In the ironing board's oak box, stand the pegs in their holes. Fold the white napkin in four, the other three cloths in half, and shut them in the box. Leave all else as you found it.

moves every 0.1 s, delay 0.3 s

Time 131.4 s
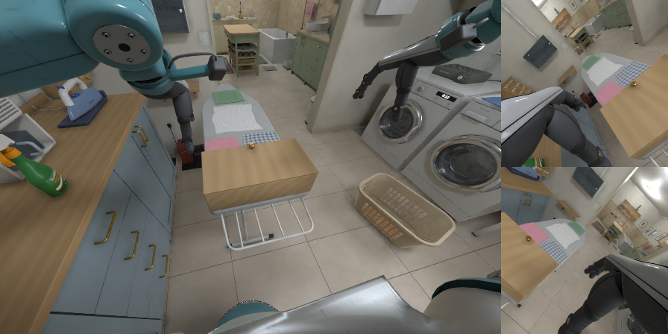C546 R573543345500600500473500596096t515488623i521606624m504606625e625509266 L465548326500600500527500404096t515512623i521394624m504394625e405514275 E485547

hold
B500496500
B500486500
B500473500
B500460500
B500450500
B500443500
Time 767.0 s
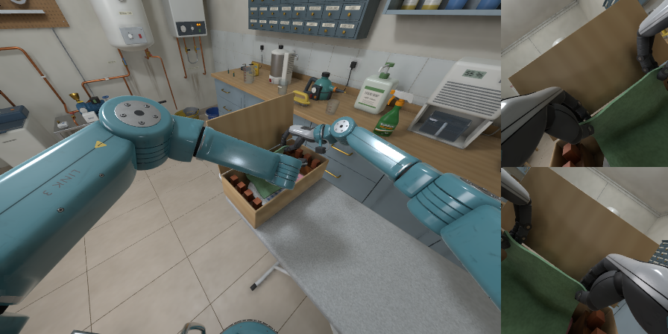C542 R533596382463591519442461572000t516542623i520555624m504556624e587558290 L500596356490591540558538428000t515460623i522445625m504446624e454534308 E506543

R505508494 L505507494e504511499
R506509493 L505510493e503512499
R506510493 L505511494499500499500e503513499
R505510494499500499500 L505510494e502513498
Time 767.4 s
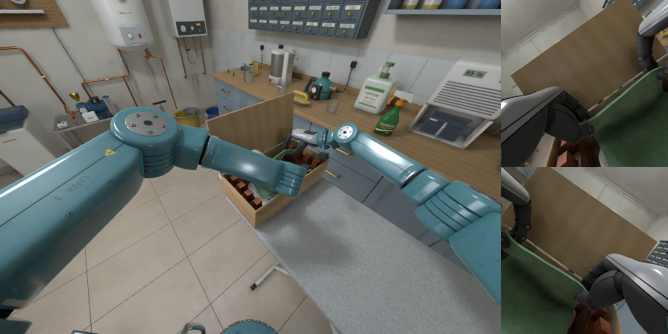C542 R536599380462590520442460571000t516542623i520555624m504556624e591561287 L503599353489590541557540429000t515460623i522445625m504446624e456539308 E506543

R505511494498500499500 L505510494499500499500e502514498
R504511494498500499500 L505511494499500499500e502514498
R504512495498500498500 L504512495498500498500e500513499
R504511496498500498500 L503511496498500498500e499512499
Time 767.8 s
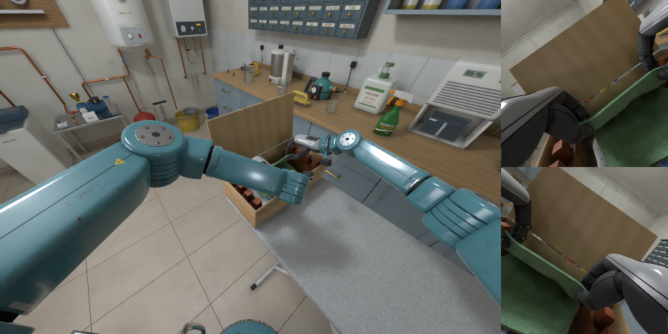C542 R538603377463591519442461572000t516542623i520555624m504556624e593563285 L505603351490591541558539428000t515460623i522445625m504446624e457543307 E506543

R503511497498500498500e501498500 L502511496497500498500e498513498
R503511497497500498500 L502510497497500498500e498513498
R503510497497500498500 L502511497498500498500e498512498
R502511497497500498500 L503511497498500498500e499513497
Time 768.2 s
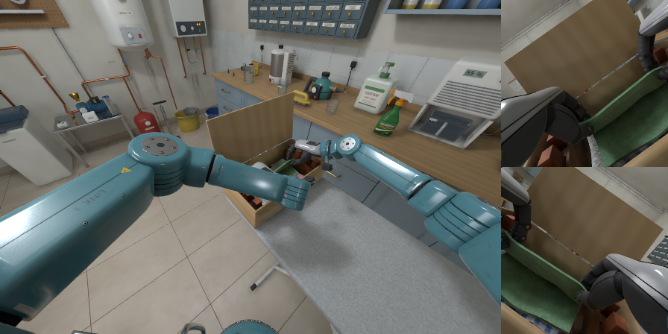C542 R540607375465592516441465573000t516542623i520555624m504556624e594564284 L507607348492592538559535427000t515460623i522445625m504446624e457549306 E506543

R502509498498500498500 L502509498498500498500e498511498
R501506498 L501506499e498509498
L500504499499500499500e498507499
R500501500
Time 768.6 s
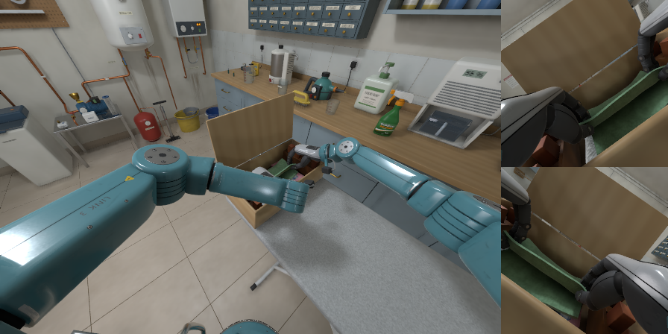C542 R541612374467594512440470574000t516542623i520555624m504556624e594563284 L508612347494594534560531426000t515460623i522445625m504446624e456554306 E506543

R500501500
hold
hold
hold
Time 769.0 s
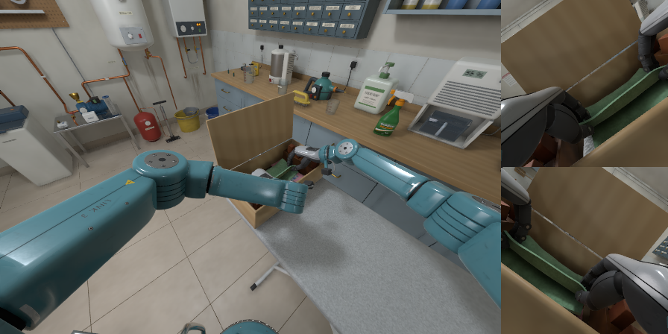C542 R541613373468594512440470574000t516542623i520555624m504556624e594564284 L508613347496594533560529426000t515460623i522445625m504446624e456557305 E506543

hold
R500500500499500499500
Rt501509496i500494498m501496499 Lt502488496i498508497m500502499
Rt500499500i500501500m500501500 L500500500499500500500t501498499i499501499m500498500
R500500500t499493502i501505502m500503501 Lt501506501i499495501m500494501
R500499500499500500500t499492502i501505502m500504501 L500499500499500499500i500496501m500495501
R500499500498500499500t499490501i501506501m500506501 L500499500499500499500t501509501i500493501m500493501
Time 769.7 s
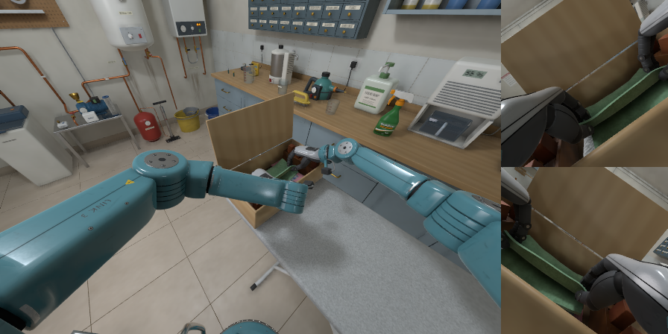C542 R541613373469594511440471575000t516541623i521555624m504556624e594563284 L508613347496594533560529426000t514460624i521445625m504445624e456557305 E506543

R500499499498500498500t500496500i500502500m500502500 L501498500498500498500t500504500i500497500m500497500
R501498499497500497500t500495500i500504500m500504500 L502498499497500498500t500505500i500495500m500495500
R503497498496500497500t501499500i500501500m500501500 L502498498496500497500t500501500i500498500m500499500
R503497497496500497500t500497500i500504500m500504500 L502497497496500497500t500503500i500497500m500497500
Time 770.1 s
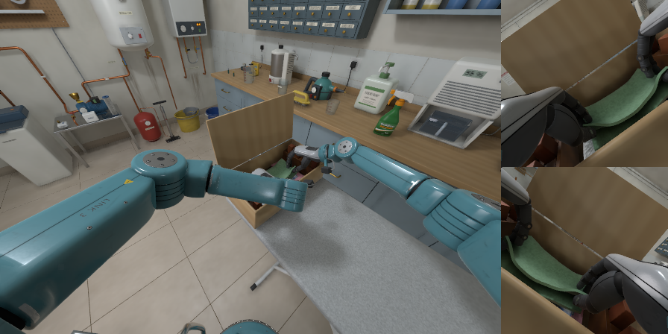C542 R541613373470595509439474575015t515531625i522562626m504562625e594562285 L508613347497595531561526425015t515468625i521438626m504438625e455557305 E506543

R503496497496500497500i500502500m500502500 L502496497496500496500i500498500
R503495497496500496500t500498500i500502500m500502500 L503495496495500496500t500502500i500498500m500498500
R503495496495500496500t500498500i500501500m500501500 L503496496495500496500t500502500m500498500
R503495496495500496500m500501500 L504495497496500497500i500499500
